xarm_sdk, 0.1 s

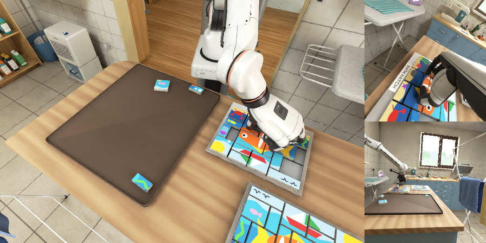R 555 204 17, -17 5 -98, 31 95 0, 28, tips 23 33 155, 23 100 157, 9 64 89, -14 60 80, -31 59 73. Base. Camera 951 10 526, -61 -13 -78, -20 98 0
arm.set_servo_cartesian([554.7, 204.4, 17.0, -179.9, -10.3, 162.0])
arm.set_gripper_position(174)
arm.move_thumb(23.4, 32.6, 155.1)
arm.move_index(23.3, 99.8, 156.7)
arm.move_middle(9.1, 63.8, 89.1)
arm.move_ring(-14.2, 60.5, 79.9)
arm.move_little(-31.3, 59.4, 72.7)
base.move(0.0, 0.0, 0.0)

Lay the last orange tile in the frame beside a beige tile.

arm.set_servo_cartesian([554.4, 204.4, 18.0, -180.1, -10.3, 162.0])
arm.set_gripper_position(178)
arm.move_thumb(23.4, 31.6, 157.1)
arm.move_index(23.3, 100.8, 156.7)
arm.move_middle(9.1, 62.9, 89.6)
arm.move_ring(-14.4, 60.8, 79.4)
arm.move_little(-30.7, 59.4, 72.8)
